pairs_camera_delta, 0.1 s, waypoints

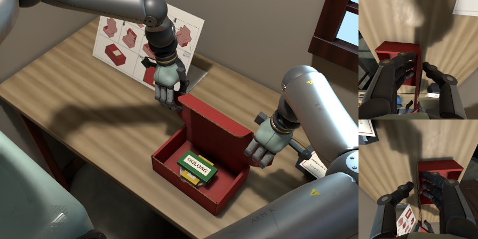R 214 86 980, -15 50 85, -63 61 -47, 17, tips 0 -19 144, 23 16 147, 0 15 147, -23 15 147. L -7 -53 1095, 18 72 67, 64 -60 48, 15, tips 0 17 145, 23 -14 147, 0 -16 146, -23 -15 147. Base. Camera 990, -1 -63 -78

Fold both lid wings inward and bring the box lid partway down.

R: position x=+0 y=+0 z=+0 rotation rx=+0.2 ry=+0.1 rz=+0.3 grip=-7 thumb thumb_x=+0 thumb_y=+4 thumb_z=+1 index index_x=+0 index_y=-5 index_z=+0 middle middle_x=+0 middle_y=-5 middle_z=+0 ring ring_x=+0 ring_y=-5 ring_z=+0 | L: position x=+0 y=+0 z=+0 grip=-9 thumb thumb_x=+0 thumb_y=-6 thumb_z=+0 index index_x=+0 index_y=+6 index_z=+0 middle middle_x=+0 middle_y=+4 middle_z=+0 ring ring_x=+0 ring_y=+5 ring_z=+0 | base forward=+0 left=+0 turn_left=+0.0
